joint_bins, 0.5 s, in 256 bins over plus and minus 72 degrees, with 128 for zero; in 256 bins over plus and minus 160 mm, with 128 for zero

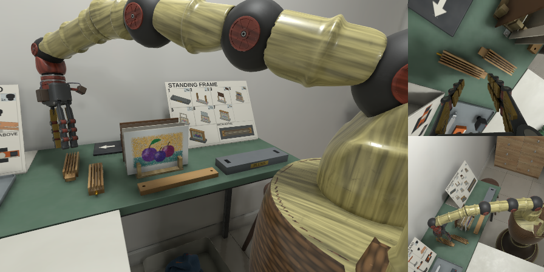R joints -16 76 -5 35 9 87 -88, 785 264 888, -25 9 -96, -95 -23 23, 62. Torso joints 211. Base. Camera 16 414 1163, 66 -67 -35, -71 -71 3

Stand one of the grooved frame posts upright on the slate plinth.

129 132 127 122 127 129 91 119 128 128 128 128
